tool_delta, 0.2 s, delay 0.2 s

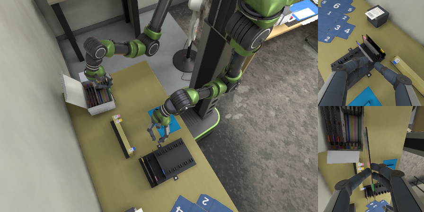R -267 905 586, 27 96 0, 83 -23 51, 0, tips 0 -7 145, 12 6 147, -12 7 146. L -7 965 321, -15 79 -60, -96 3 28, 13, tips 0 16 146, 12 -14 146, -12 -15 146. Base. Camera 1963, 0 89 46, 100 0 0

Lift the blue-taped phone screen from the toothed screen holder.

R564489530506522517500t500517491i500482491m500482490 L519473537505469472499t500500499i500500500m500500500 B500500500
